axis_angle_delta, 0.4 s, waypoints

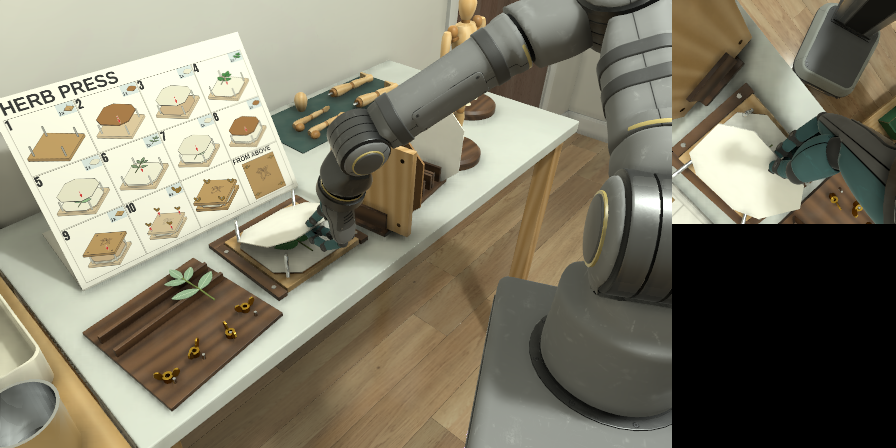R 454 -187 76, 78 -33 -53, -49 19 -85, 0, tips 13 35 104, 18 44 105, 3 44 105. Base. Camera 186 409 586, 29 -74 -61, -94 -34 -2

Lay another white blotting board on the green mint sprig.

position: -0.7 0.3 -3.1; rotation: -0.78 -0.36 0.52 0.1; thumb: 0.1 1.4 -0.5; index: 0.0 -1.0 -0.5; middle: 0.1 -0.6 -0.3
base: 0.0 0.0 0.0
